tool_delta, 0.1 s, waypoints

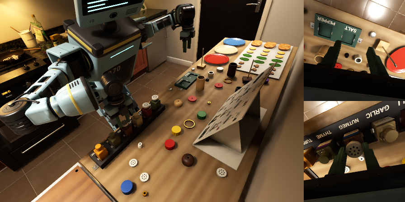R -184 532 509, 1 100 1, 75 -1 67, 34. L 183 435 1032, 1 100 0, 55 -1 83, 55. Base. Camera 1479, -7 64 77, 99 10 0

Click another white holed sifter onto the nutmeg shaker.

R500500500500500501491 L500499500 B501500500
